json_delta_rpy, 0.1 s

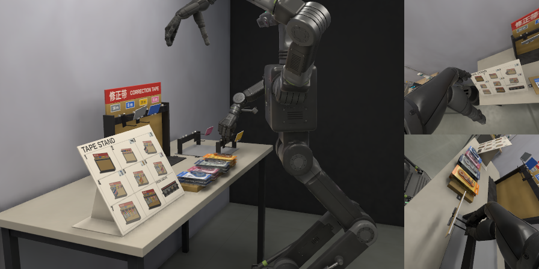R 235 -450 83, 15 -9 -98, 50 86 0, 0, tips 15 42 124, 23 52 125, 6 52 125, -10 40 66, -22 39 59. L 368 363 568, 0 0 -100, -100 0 0, 96, tips 15 12 123, 21 -106 124, 4 -106 125, -13 -107 122, -28 -104 102. Base. Camera 264 1736 542, 5 -98 -19, -100 -4 -1

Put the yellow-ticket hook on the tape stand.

{"right": {"position": {"x": 1.8, "y": 0.3, "z": 17.1}, "thumb": {"thumb_x": 0.0, "thumb_y": 2.2, "thumb_z": -1.1}, "index": {"index_x": -0.6, "index_y": -0.9, "index_z": -0.6}, "middle": {"middle_x": -0.3, "middle_y": -1.3, "middle_z": -0.6}}}
